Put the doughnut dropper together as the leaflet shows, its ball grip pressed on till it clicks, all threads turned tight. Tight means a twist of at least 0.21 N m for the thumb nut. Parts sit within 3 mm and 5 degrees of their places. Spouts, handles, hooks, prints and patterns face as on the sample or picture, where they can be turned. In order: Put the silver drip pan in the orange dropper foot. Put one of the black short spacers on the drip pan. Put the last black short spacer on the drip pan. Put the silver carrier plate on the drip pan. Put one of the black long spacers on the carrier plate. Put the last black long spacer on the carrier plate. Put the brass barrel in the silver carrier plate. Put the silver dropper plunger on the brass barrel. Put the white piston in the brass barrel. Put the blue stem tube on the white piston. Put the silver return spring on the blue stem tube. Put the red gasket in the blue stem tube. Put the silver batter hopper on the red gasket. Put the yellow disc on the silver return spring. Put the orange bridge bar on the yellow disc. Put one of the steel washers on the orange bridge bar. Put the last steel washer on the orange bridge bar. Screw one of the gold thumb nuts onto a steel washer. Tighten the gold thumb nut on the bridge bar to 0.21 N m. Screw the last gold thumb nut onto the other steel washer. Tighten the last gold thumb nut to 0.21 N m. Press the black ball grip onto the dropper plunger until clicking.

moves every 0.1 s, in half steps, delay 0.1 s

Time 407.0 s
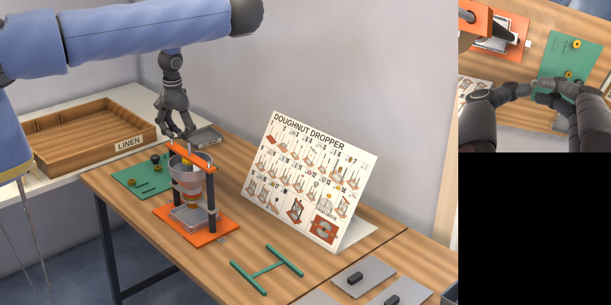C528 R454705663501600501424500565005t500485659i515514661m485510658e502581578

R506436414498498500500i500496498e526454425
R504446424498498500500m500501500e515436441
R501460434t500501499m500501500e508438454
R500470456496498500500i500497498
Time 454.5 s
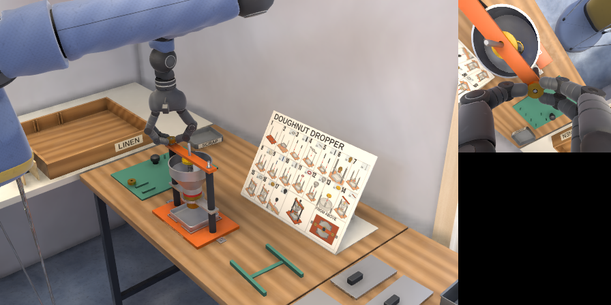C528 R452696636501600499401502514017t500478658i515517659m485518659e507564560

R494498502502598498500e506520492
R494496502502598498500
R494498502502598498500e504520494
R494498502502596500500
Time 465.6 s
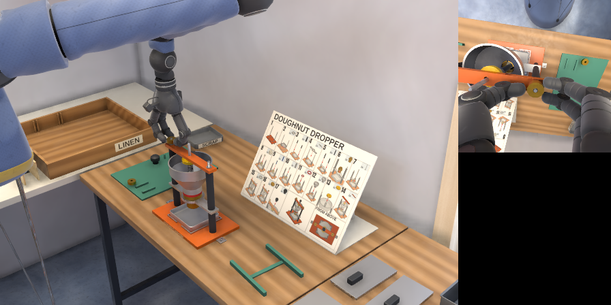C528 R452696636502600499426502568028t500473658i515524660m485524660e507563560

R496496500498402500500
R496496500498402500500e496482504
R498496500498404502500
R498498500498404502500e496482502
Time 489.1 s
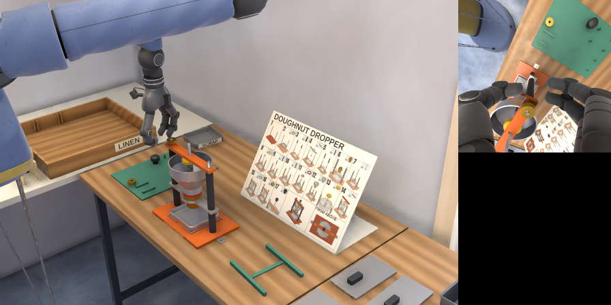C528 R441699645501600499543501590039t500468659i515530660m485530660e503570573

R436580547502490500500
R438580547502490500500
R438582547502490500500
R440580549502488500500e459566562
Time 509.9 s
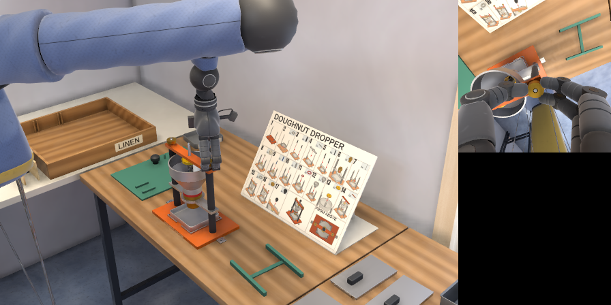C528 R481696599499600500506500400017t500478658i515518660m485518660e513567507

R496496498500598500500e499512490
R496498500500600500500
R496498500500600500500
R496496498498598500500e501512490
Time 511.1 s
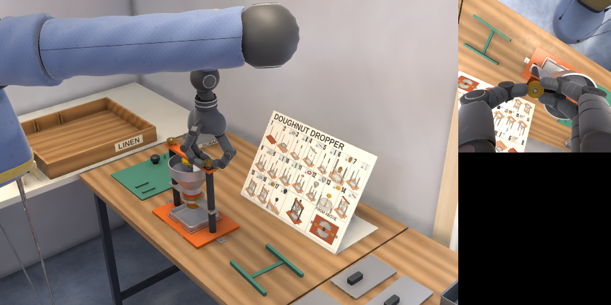C528 R481696599499600500415499553017t500478658i515518660m485517659e513573504

R494498500498598500500
R494498500500598498500e500514492
R494496500500598498500
R494496500500598500500e498510496
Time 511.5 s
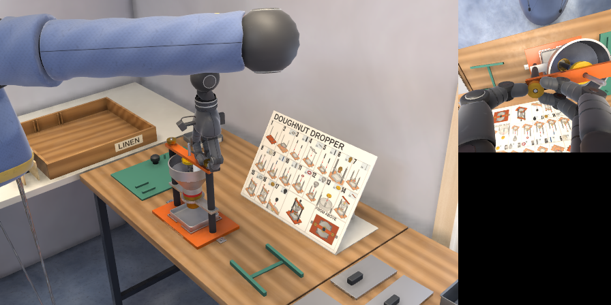C528 R481696599499600500472500596017t500478658i515518660m485517659e513575504

R494498502500598500500
R494496502500598500500
R494496502500592500500e498494502
R496498500498578500500e500472504
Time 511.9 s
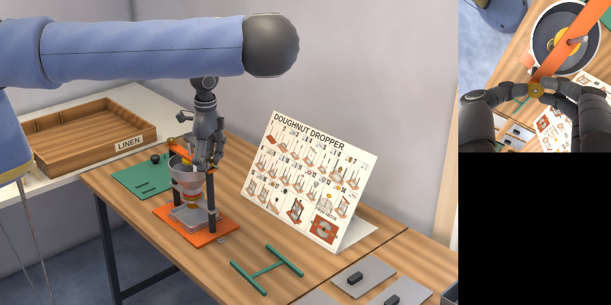C528 R481696599499600500543500590017t500478658i515518660m485518660e513577503

R496496502498554500500
R496496502500526500500t500507497i500493496
hold
hold
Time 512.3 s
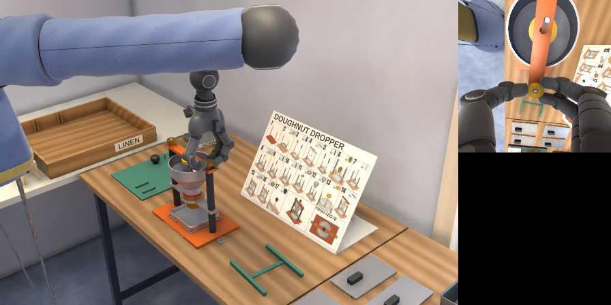C528 R481696599499600500576501565017t500478658i515518660m485518659e513574504

hold
hold
Rt500504499i500496499m500497499
R498496500500494498500t500501500i500499500m500499500
R498496500500474498500t500499500i500501500m500501500
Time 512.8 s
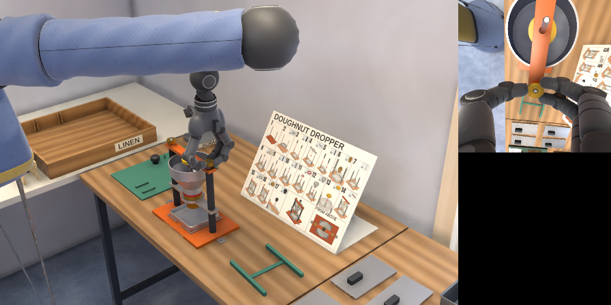C528 R481696599499600500576501565017t500478658i515518660m485518659e513574504

R496498500500450500500t500497500i500503500m500503500e500496496
R498498500500426500500t500496499i500504499m500504499
R498498500500410500500m500504499e500490498
R498498500500404500500m500503500
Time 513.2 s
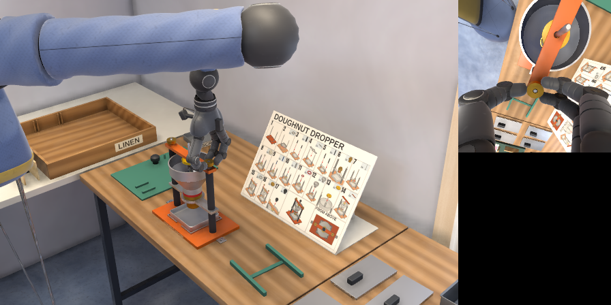C528 R481696599499600500549500587023t500475659i515521660m485520660e513573505

R498496500500402500500i500502500m500503500e500492496
R498498500500402500500t500500501m500502501
R498496500502402500500e498492496
R498496500502402500500i500501501
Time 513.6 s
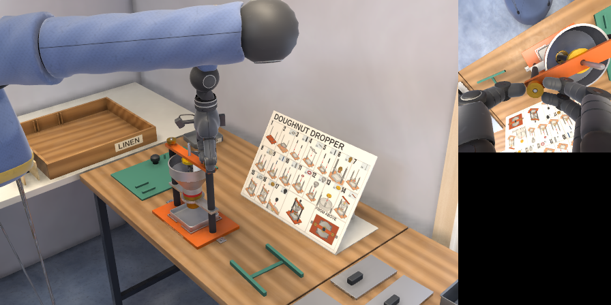C528 R481696599499600500480500598028t500473658i515523659m485524659e513571505

R498496500500402500500t500501500e500490498
R496498500500400500500
R496496502500400500500e500490500
R498496502500402500500
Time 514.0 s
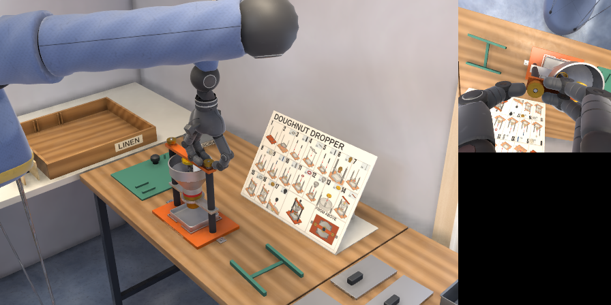C528 R481696599499600500419499559028t500474659i515524660m485524660e513569506

R498496502502402500500e498490500
R496498500502402500500
R496496500500402498500
R496496500500402498500e500492502
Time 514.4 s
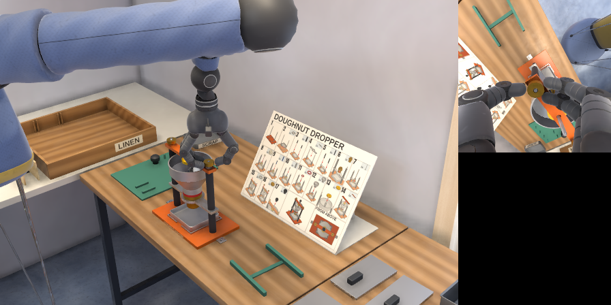C528 R481696599499600500400499490028t500474659i515524660m485524660e513566507

R496498502500402500500
R496498500500400500500e498490502
R496498500500400500500
R496494500502402500500e498490496
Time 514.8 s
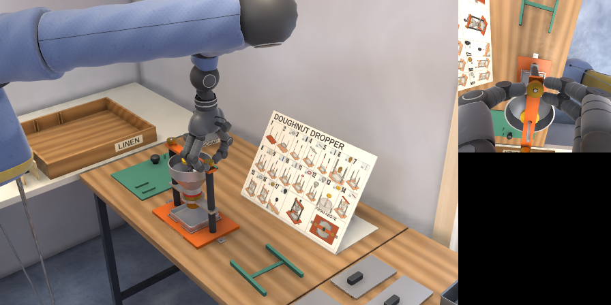C528 R481696599500600500433499426028t500474659i515524660m485524660e513564509

R496496500500402500500
R496498500500402500500e500490498
R496498500500402500500
R496496500500402500500e500490496
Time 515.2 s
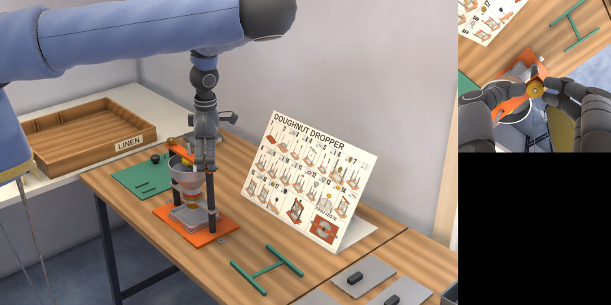C528 R481696599500600500499500400028t500474659i515524660m485524660e512561510

R496496498500402500500
R496496500500402500500e500490496
R496498500502402500500e498488498
R496496500500402500500
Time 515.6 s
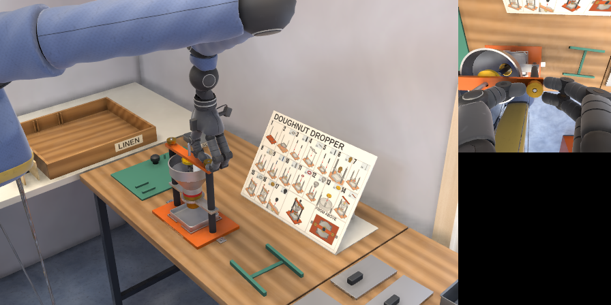C528 R481696599500600500566500425028t500474659i515524660m485524660e512559511

R496496498500400500500
R496498498500408500500e501508488
R498498498500424500500e503524484
R498498498500448500500
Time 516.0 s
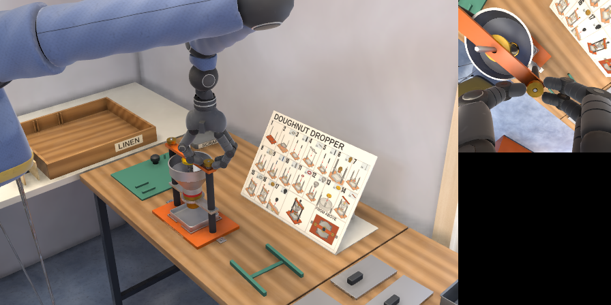C528 R481695599500600500599500486028t500474659i515524660m485524660e512557511

R496498500500474500500
R496496502
R496496502
hold
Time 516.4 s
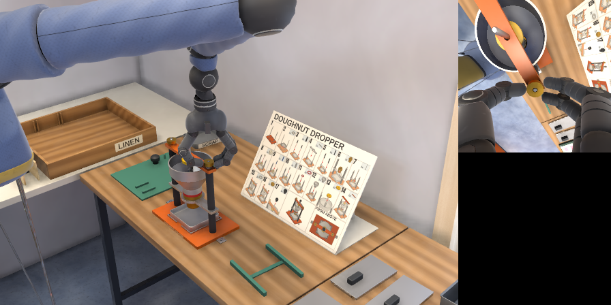C528 R481696599500600500599500511028t500474659i515524660m485524660e512559510

Rt500505500i500495500m500495500
R496498500500502500500
Ri500495500m500495500
R498496500500502500500t500498500i500495500m500495500
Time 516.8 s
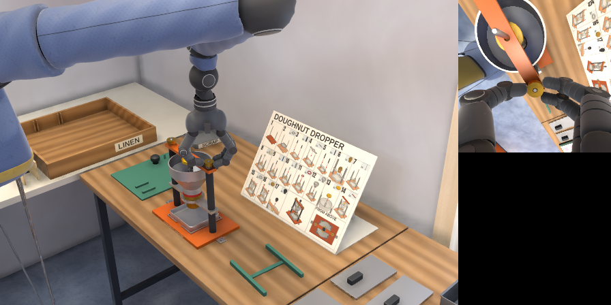C528 R481696599500600500599500510022t500477659i515521660m485521660e512559510

R498496500500512500500i500499500m500495500
R498498500500534500500t500500499i500499499m500499499
R496498500500560500500t500506498i500497498m500499499
R496498500500582500500t500508496i500494497m500496497e501514490
